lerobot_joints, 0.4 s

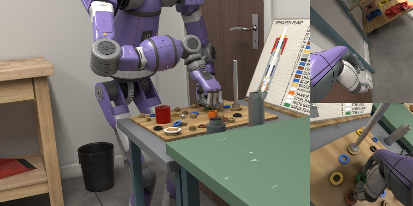R joints 68 31 -75 114 22 -88 76, 418 -39 783, -17 0 -99, 99 -1 -17, 12, tips 17 26 106, 18 64 108, 6 44 73, -10 40 66. L joints 17 30 -60 47 -91 -26 152, 197 276 435, 0 0 -100, -100 1 0, 34, tips 15 -22 124, 21 -72 125, 4 -71 126, -12 -72 122. Torso joints 431. Base. Camera 1365 -990 1121, -78 59 -22, 62 78 -7
{"right_j1.pos": 67.7, "right_j2.pos": 30.9, "right_j3.pos": -75.2, "right_j4.pos": 114.4, "right_j5.pos": 21.7, "right_j6.pos": -88.2, "right_j7.pos": 76.1, "right_grip.pos": 13, "right_thumb_x.pos": 17.1, "right_thumb_y.pos": 26.4, "right_thumb_z.pos": 106.3, "right_index_x.pos": 17.5, "right_index_y.pos": 64.1, "right_index_z.pos": 107.9, "right_middle_x.pos": 6.2, "right_middle_y.pos": 43.7, "right_middle_z.pos": 73.5, "right_ring_x.pos": -10.0, "right_ring_y.pos": 40.2, "right_ring_z.pos": 65.5, "left_j1.pos": 17.5, "left_j2.pos": 29.8, "left_j3.pos": -59.7, "left_j4.pos": 46.9, "left_j5.pos": -91.2, "left_j6.pos": -26.0, "left_j7.pos": 151.8, "left_grip.pos": 36, "left_thumb_x.pos": 15.2, "left_thumb_y.pos": -22.3, "left_thumb_z.pos": 124.4, "left_index_x.pos": 21.0, "left_index_y.pos": -71.8, "left_index_z.pos": 125.3, "left_middle_x.pos": 4.1, "left_middle_y.pos": -71.4, "left_middle_z.pos": 125.6, "left_ring_x.pos": -12.4, "left_ring_y.pos": -72.1, "left_ring_z.pos": 121.6, "t1.pos": 430.6, "forward.pos": 0.0, "left.pos": 0.0, "turn_left.pos": 0.0}

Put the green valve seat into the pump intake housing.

{"right_j1.pos": 69.2, "right_j2.pos": 33.0, "right_j3.pos": -72.7, "right_j4.pos": 116.2, "right_j5.pos": 24.8, "right_j6.pos": -88.4, "right_j7.pos": 74.4, "right_grip.pos": 0, "right_thumb_x.pos": 18.0, "right_thumb_y.pos": 30.3, "right_thumb_z.pos": 104.6, "right_index_x.pos": 18.7, "right_index_y.pos": 58.7, "right_index_z.pos": 104.8, "right_middle_x.pos": 6.2, "right_middle_y.pos": 43.8, "right_middle_z.pos": 68.3, "right_ring_x.pos": -10.0, "right_ring_y.pos": 40.2, "right_ring_z.pos": 61.3, "left_j1.pos": 17.5, "left_j2.pos": 29.8, "left_j3.pos": -59.6, "left_j4.pos": 47.0, "left_j5.pos": -91.1, "left_j6.pos": -26.0, "left_j7.pos": 151.7, "left_grip.pos": 36, "left_thumb_x.pos": 14.8, "left_thumb_y.pos": -22.5, "left_thumb_z.pos": 124.9, "left_index_x.pos": 20.9, "left_index_y.pos": -71.2, "left_index_z.pos": 125.4, "left_middle_x.pos": 4.1, "left_middle_y.pos": -71.5, "left_middle_z.pos": 125.6, "left_ring_x.pos": -12.5, "left_ring_y.pos": -72.5, "left_ring_z.pos": 121.7, "t1.pos": 430.6, "forward.pos": -0.1, "left.pos": 0.0, "turn_left.pos": 0.0}
